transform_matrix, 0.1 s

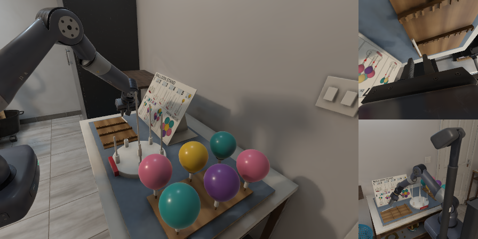R 557 349 925, 0 58 -82, -100 1 0, 26. Base. Camera 321 -549 1340, 50 74 -45, 84 -54 5
matrix: -0.011 -1.000 0.005 0.557 -0.817 0.012 0.577 0.349 -0.577 0.002 -0.817 0.925; gripper: 0.026
base: 0.000 0.000 0.000

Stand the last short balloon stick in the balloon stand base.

matrix: -0.013 -1.000 0.002 0.557 -0.815 0.012 0.579 0.351 -0.579 0.006 -0.815 0.922
base: 0.000 0.000 0.001
